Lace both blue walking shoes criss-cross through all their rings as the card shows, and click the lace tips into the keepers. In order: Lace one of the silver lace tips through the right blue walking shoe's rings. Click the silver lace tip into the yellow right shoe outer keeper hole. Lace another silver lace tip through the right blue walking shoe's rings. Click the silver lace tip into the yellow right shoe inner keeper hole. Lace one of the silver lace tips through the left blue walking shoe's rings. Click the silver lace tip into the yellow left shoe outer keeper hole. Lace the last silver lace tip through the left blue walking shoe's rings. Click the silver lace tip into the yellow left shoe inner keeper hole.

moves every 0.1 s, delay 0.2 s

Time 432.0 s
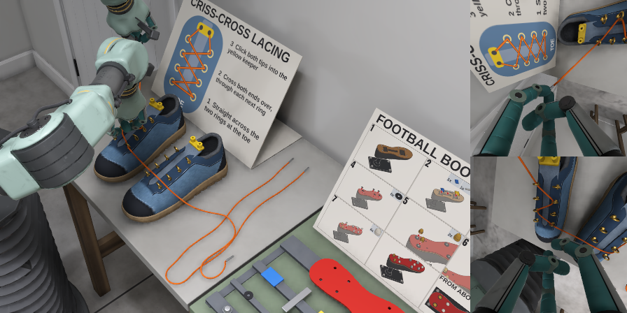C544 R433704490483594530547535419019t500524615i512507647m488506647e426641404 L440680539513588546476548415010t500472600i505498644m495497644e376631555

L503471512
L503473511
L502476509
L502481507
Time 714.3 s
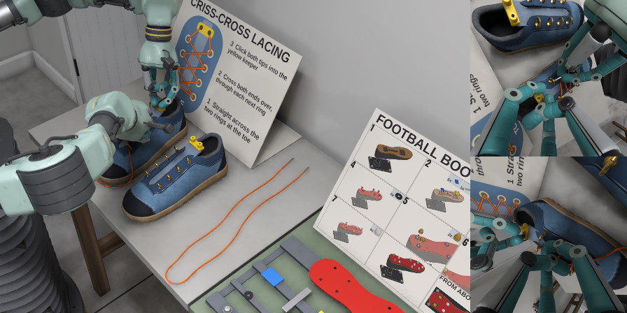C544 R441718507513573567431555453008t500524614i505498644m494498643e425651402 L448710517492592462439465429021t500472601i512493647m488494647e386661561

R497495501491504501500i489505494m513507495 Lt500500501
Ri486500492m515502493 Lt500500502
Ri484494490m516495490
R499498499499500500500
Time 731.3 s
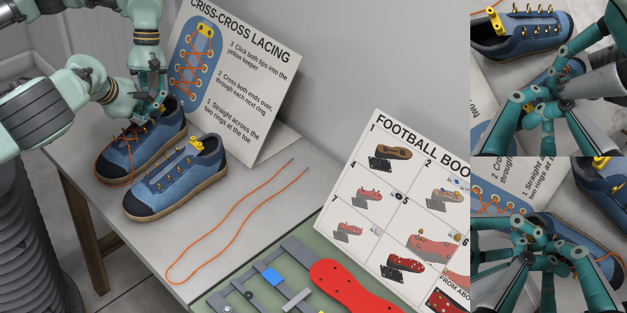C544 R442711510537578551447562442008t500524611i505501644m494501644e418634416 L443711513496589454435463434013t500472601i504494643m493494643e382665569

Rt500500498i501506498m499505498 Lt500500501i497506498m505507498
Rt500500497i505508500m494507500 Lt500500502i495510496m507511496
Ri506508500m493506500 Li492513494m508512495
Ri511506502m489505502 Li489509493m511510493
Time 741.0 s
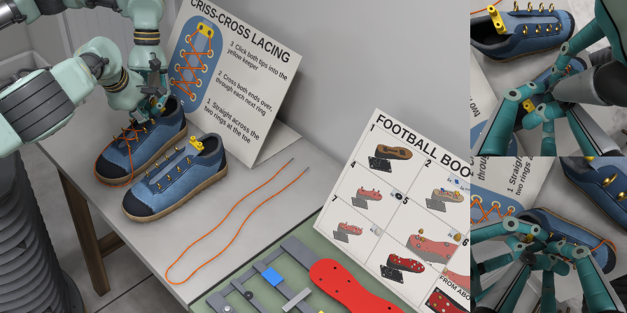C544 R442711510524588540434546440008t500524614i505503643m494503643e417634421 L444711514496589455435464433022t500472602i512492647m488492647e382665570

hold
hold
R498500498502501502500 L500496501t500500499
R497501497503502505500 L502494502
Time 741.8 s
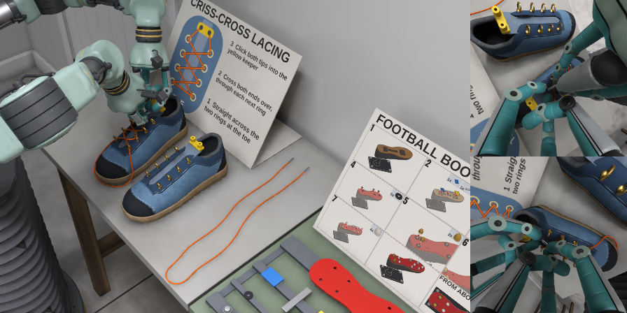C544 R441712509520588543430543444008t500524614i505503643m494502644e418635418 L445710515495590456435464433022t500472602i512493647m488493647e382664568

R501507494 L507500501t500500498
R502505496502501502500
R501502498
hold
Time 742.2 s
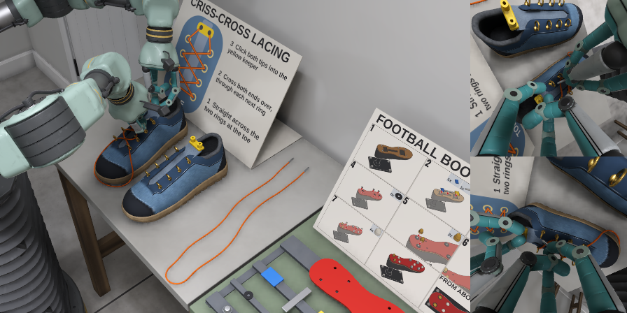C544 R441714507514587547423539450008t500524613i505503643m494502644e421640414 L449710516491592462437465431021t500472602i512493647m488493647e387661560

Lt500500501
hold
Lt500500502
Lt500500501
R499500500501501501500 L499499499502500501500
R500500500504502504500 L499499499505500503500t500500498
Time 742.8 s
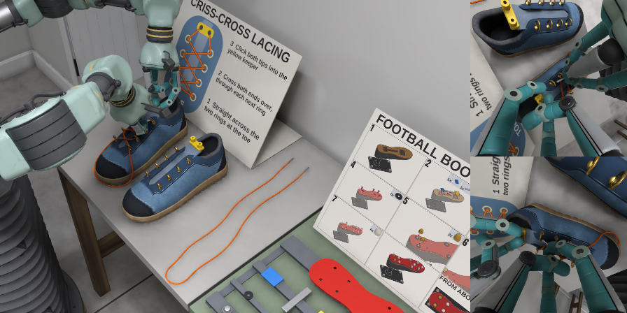C544 R441715507514587547423540450008t500524614i505503643m494502644e422641413 L449710516491592462437466431022t500472602i512493647m488493647e387661559

R501502499507504507500 L500500498510499505500
R502503498510506510500 L500500497514498507500
R501504499510505509500 L501501496518497508500
R501504501508504507500 L500501496519497508500t500500501
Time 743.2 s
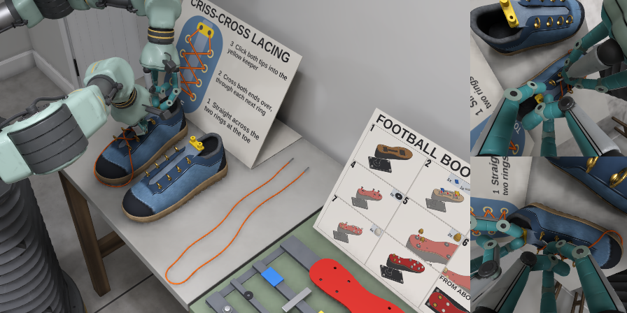C544 R441715507512586550421538453008t500524613i505503643m494502644e423643411 L449710516489594467438467429022t500472601i512493647m488493647e388660556

R500503502 L500501497518497507500
L499500498515498506500t500500502
R499500501501500500500 L499500499511498505500t500500501
hold
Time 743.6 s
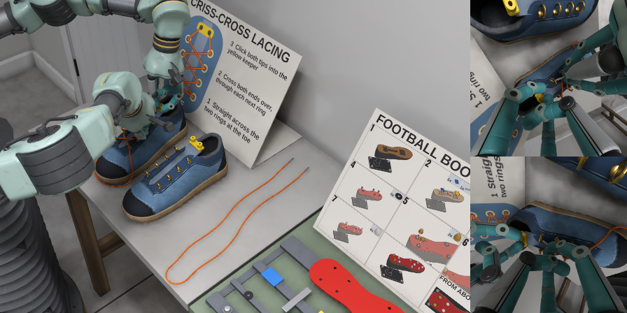C544 R442717507507582557415535461008t500524613i505503643m494502644e425649407 L450711515481597486443477421022t500472601i512493647m488493647e392657542

hold
Lt500500498
L497499501
hold
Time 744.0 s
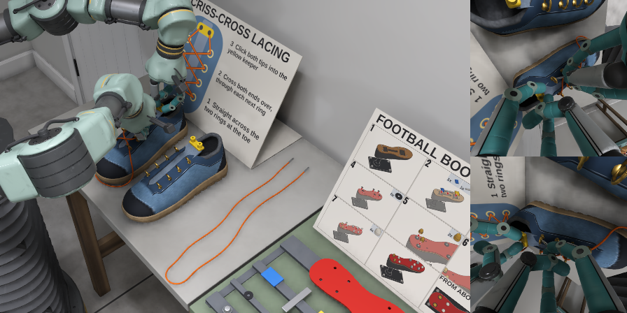C544 R442717507507581558415535461008t500524614i505503643m494502644e425649407 L450711515477597494445482418022t500472602i512493647m488493647e394657534

hold
Lt500500501
hold
Lt500500502
R498498501 L496499501
R498498502
hold
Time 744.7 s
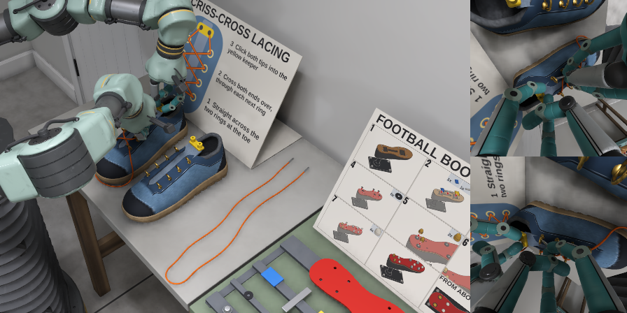C544 R442717507507581558415535461008t500524613i505503643m494502644e425649406 L450711515477597495445482418022t500472602i512493647m488493647e394657534

Lt500500498
hold
hold
hold
R500499500500499499500 Lt500500501
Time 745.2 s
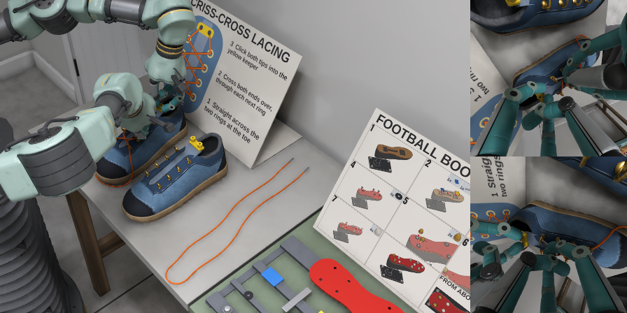C544 R442717508507581558415536461008t500524613i505503643m494502644e425649407 L450711516477597495445482418022t500472601i512493647m488493647e394657534

R501499501501498497500
R502500501502497494500e500500500 Lt500500502
R502501501504496491500 Lt500500501
R502501501507495488500
R501501500509495485500
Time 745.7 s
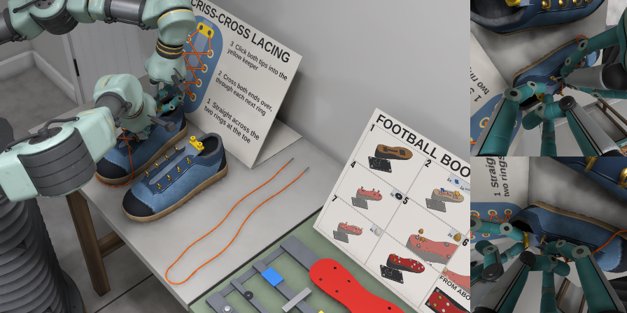C544 R443717508509580559417539460008t500524613i505503643m494502644e425649407 L450711516477597495445482418022t500471602i512493647m488493647e394657534

R500502500511494483500 Lt500500498
R499502499512493482500
R498502500513492482500
R498502500514492483500
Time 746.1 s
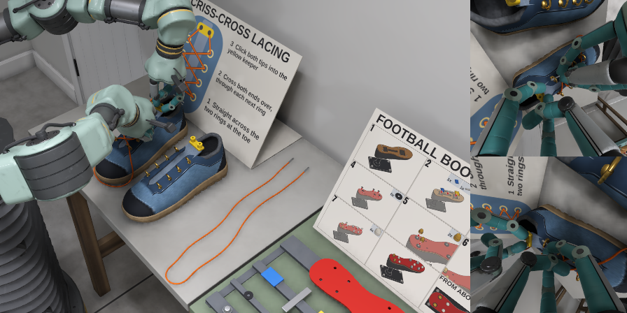C544 R444718508518571568428557460008t500524614i505503644m494503644e425649404 L450711516477597495445482418022t500472601i512493647m488493647e394657534

R499501500513494485500 Lt500500501
R500500500511495488500
R500499500507497492500e503522490 Lt500500502
Lt500500501
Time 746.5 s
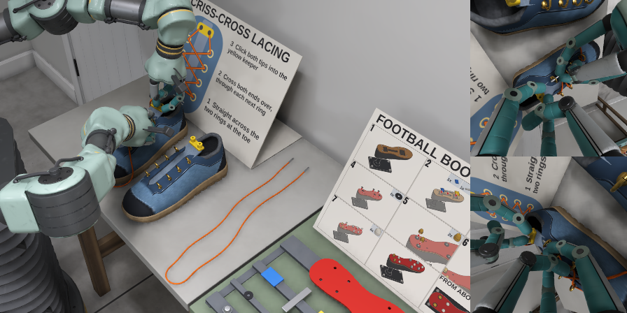C544 R444719508524557579444574464008t500524613i505503643m494503644e427661396 L450711515477597495445482418022t500471601i512493647m488493647e394657534

hold
hold
Lt500500499
Lt500501498
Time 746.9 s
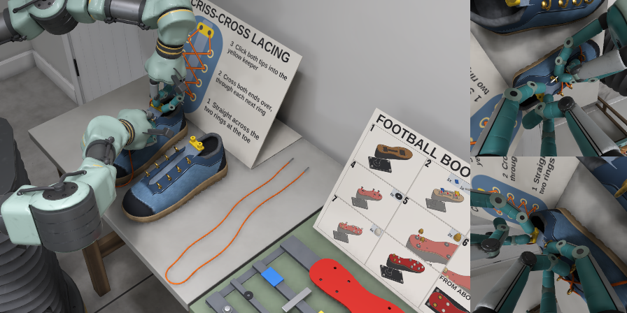C544 R445718509525552582448579466008t500524614i505503644m494503644e428666394 L450711515477597495445482418022t500472602i512493647m488493647e394657534

hold
hold
R499498501 L495502499500499501500t500500501
L494505496501498503500
R500498502 L492508494501497504500t500499502
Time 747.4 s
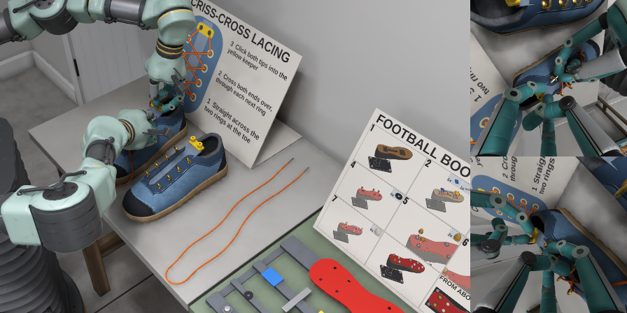C544 R445718509525552582448579466009t500524613i505503644m494503644e428666393 L450711516477597495445482418021t500472600i512493647m488493647e394657534

L491510493501497505500
L491510495
L492510497500499503500
L494508499t500500498
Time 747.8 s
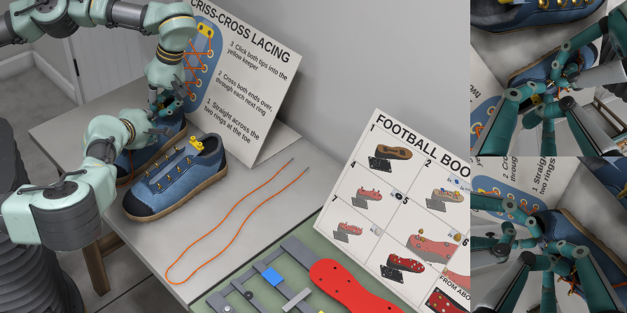C544 R445718509525552582448579466009t500524614i505503644m494503644e428666394 L449713514473596495448481417022t500472603i512493647m488493647e395658533

L495506499t500501498
Rt500500498i496497499m505498499
Ri493496498m508496497
Ri491494497m511495496 Lt500500501
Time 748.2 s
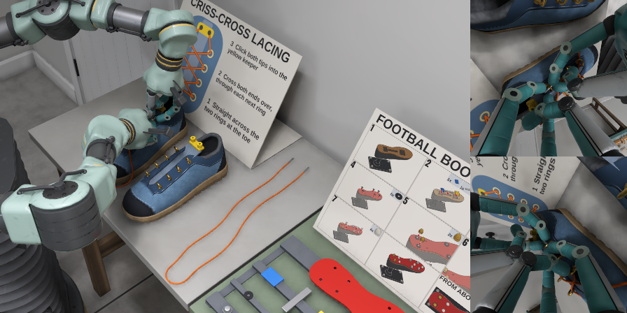C544 R445718509525552582448579466009t500524613i505503644m494503644e428666394 L447717513471595495449480416021t500472601i512493647m488493647e395660534

Ri488494494m513494494
Rt500500501i486494491m515495491 Lt500499502
Ri489498493m509498494
Rt500500502i494500496m505501496
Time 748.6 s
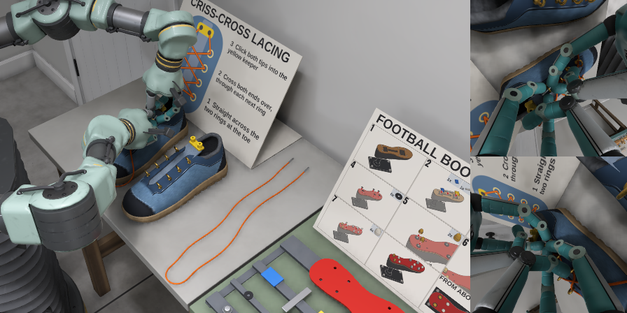C544 R445718509525552582448579466007t500524612i505500645m495500645e428666394 L447717513471595495449480416021t500472602i512493647m488493647e395660534

R498499500t500500501i496501497m503501497
R496499498t500500498i496501498m504501498 Lt500501498
Ri496501498m504501498
hold
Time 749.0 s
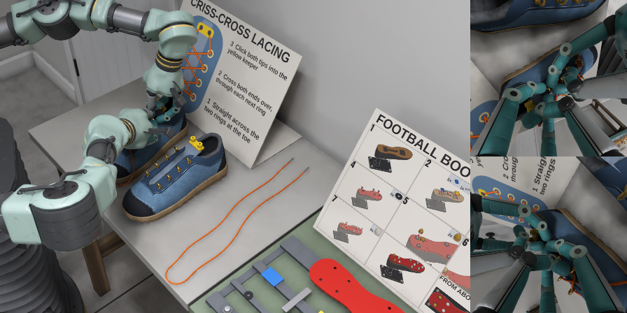C544 R445718509525552582448579466008t500524613i506500645m494500644e428666394 L447717513471595495449480416022t500471603i512493647m488493647e395660534

hold
Ri496500498
Rt500500501 Lt500499501
hold
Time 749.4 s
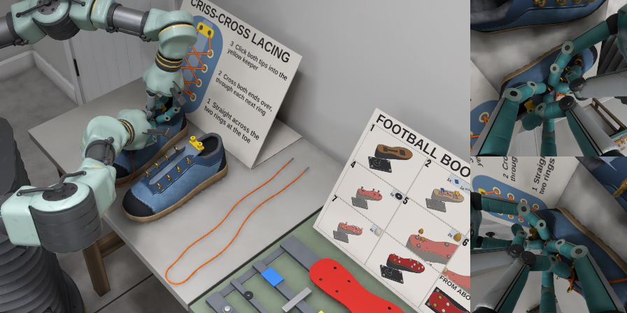C544 R444718508525552582448579466009t500524611i506501645m494502644e428666393 L447717513471595495449480416021t500472601i512493647m488493647e395660534

Rt500500502
Rt500500502
L498499500
Rt500500498 Lt500501499
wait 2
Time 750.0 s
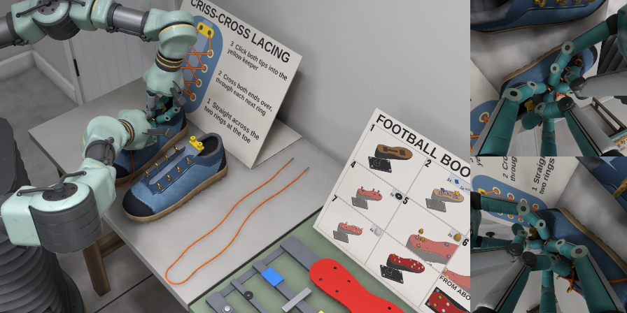C544 R444718508525552582448579466009t500524614i506501645m494502644e428666393 L447717513471595495449480416022t500471602i512493647m488493647e395660534

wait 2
L497498500t500499501
Rt500500501 L497496500
Rt500500502 L498493500
Rt500500502 L500490502
L502488504
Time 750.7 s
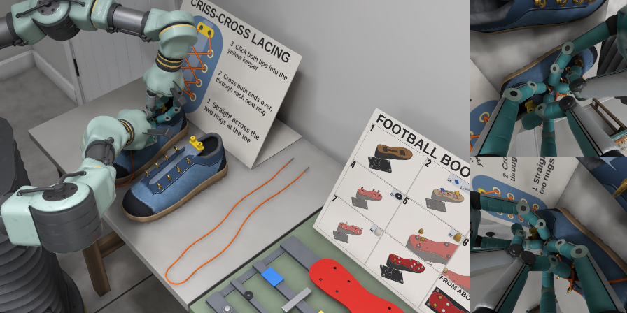C544 R444718508525552582448579466009t500524611i506501645m494502644e428666393 L447717513471595495449480416022t500472602i512493647m488493647e395660533

Rt500500498 L503488505t500501499
L502489505
L500493503
hold
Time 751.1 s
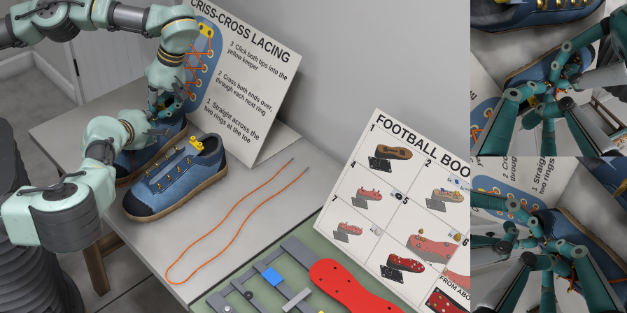C544 R444718508525552582448579466009t500524613i506501645m494502644e428666393 L448713514471595495449480416022t500471602i512493647m488493647e396659530

hold
Rt500500501 Lt500499501
hold
Rt500500502
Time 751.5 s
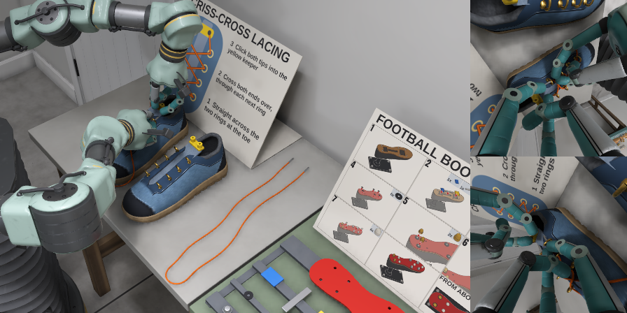C544 R444718508525552582448579466009t500524611i506501645m494502644e428666393 L449712514471595495449480416021t500472602i512493647m488493647e396660527

hold
hold
Rt500500498 Lt500501499
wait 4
L495502500503497501500t500499501
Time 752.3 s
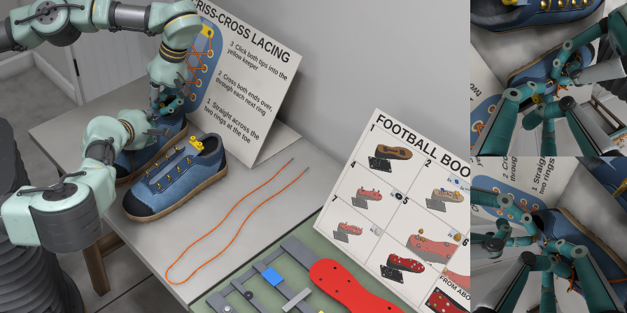C544 R444718508525552582448579466009t500524611i506501645m494502644e428666393 L449712514471595495449480416021t500472601i512493647m488493647e396660527

Rt500500501 L495505499507494502500
Rt500500502 L495508498509492503500
Rt500500502 L495509498510492503500
L494509499507494502500
Rt500500498 L493509500t500501499
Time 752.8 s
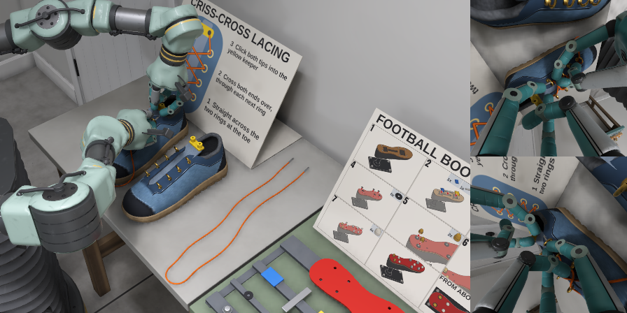C544 R444718508525552582448579466009t500524612i506501645m494502644e428666393 L449713514469595499454484413022t500471602i512493647m488493647e397662524

R498499501 L493507502
L494505502
L495504501
L495503501
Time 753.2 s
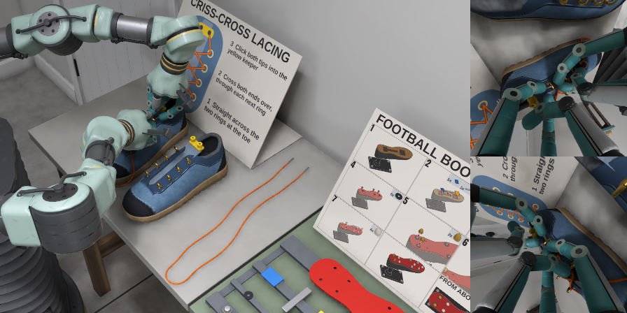C544 R444718508525552582448579466009t500524611i506501645m494502644e428666393 L448716514467594503459488410021t500472601i512493647m488493647e397663523

Rt500500501 L496503501t500500501
L496502501t500499501
Rt500500502
Rt500499502
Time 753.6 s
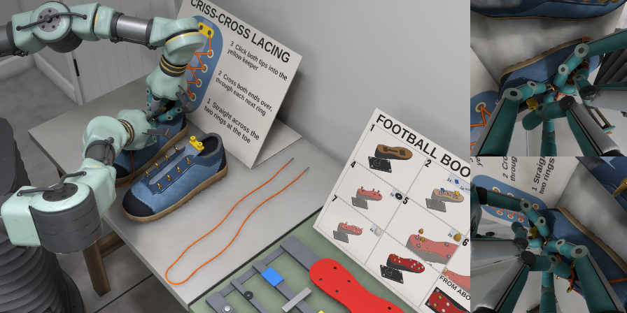C544 R444718508525552582448579466009t500524611i506501645m494502644e428666393 L448718514467594503459489410021t500472601i512493647m488493647e397663525

hold
Rt500500498 Lt500501499m500501500
Rt500500497
hold
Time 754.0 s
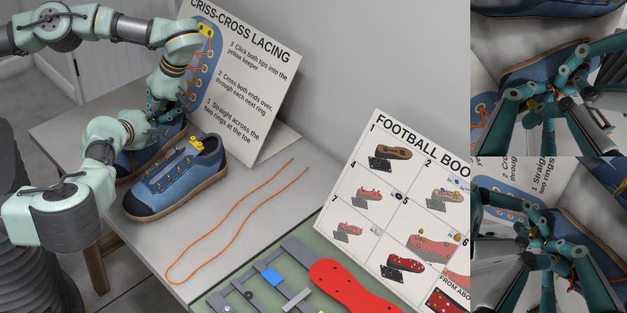C544 R444718508525552582448579466009t500524613i506501645m494502644e428666393 L448718514467594503459488410022t500471602i512493647m488493647e397663525

hold
hold
Rt500500501 Lt500499501
hold
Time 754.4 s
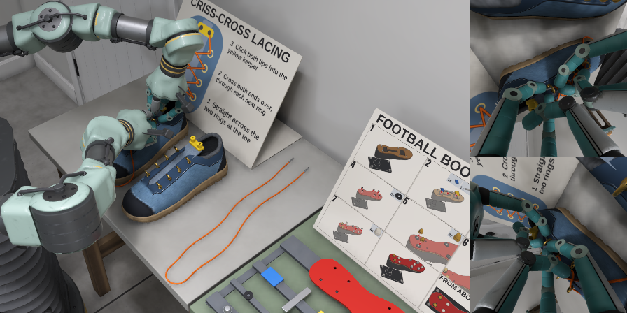C544 R444718508525552582448579466009t500524610i506501645m494502644e428666393 L448718514467594503459488410021t500472601i512493647m488494647e397663525

Rt500500502 L497500500
Rt500500502
L497501499t500501499
Rt500500498 Lt500501498m501499500
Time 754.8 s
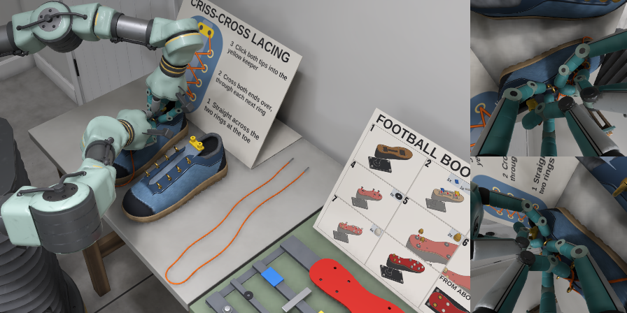C544 R444718508525552582448579466009t500524612i506501645m494502644e428666393 L448718514467594503459488410021t500471602i512493647m488494647e397663525

hold
Lm502499500
Lt500500501m503499500
hold
Rt500500501 Lt500499502m504499499
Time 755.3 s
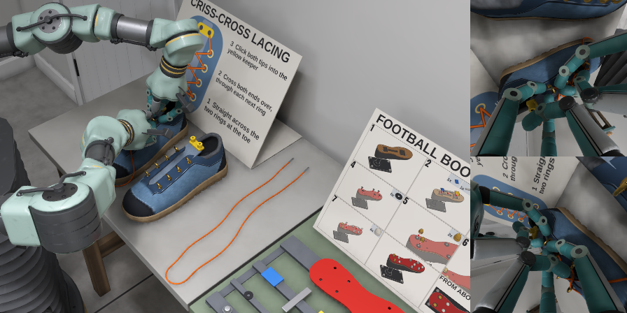C544 R444718508525552582448579466009t500524611i506501645m494502644e428666393 L448718514467594503459489410021t500472600i512493647m488493647e397663525

Li493504498m501498499
Rt500500502 Li490505496m513507494
Rt500500502 Lm513507494
Rt500500501 Lt500501499
Rt500500498 Lt500501498i497502499
Li496502498
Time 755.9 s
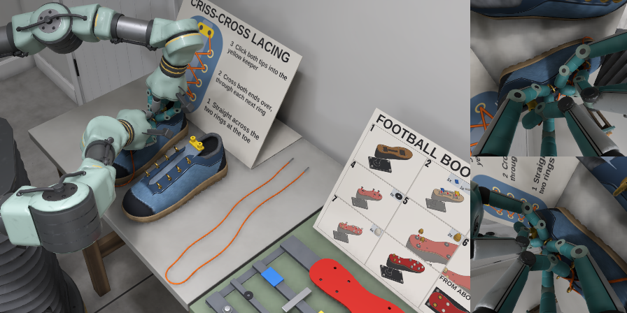C544 R444718508525552582448579466009t500524612i506501645m494502644e428666393 L448718514467594503459489409015t500471603i505497644m490494646e397663525

Li494503497
Lt500500501i493503496
Li492503495
Rt500500501 L497501498t500499502i491503494
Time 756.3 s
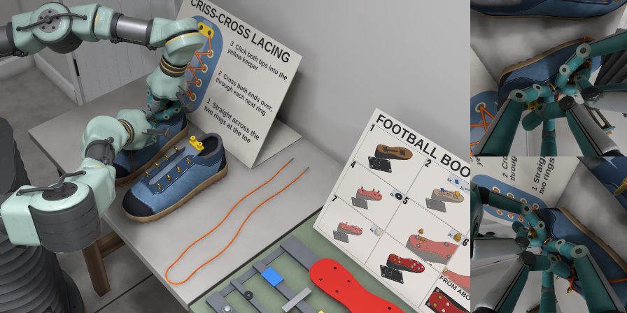C544 R444718508525552582448579466009t500524611i506501645m494502644e428666393 L448718514467594503459489409012t500472601i504498644m491496646e397663525

Li491502493
Rt500500502 Li490502492
Rt500500502 Lt500501498
Rt500500501 Li489502492
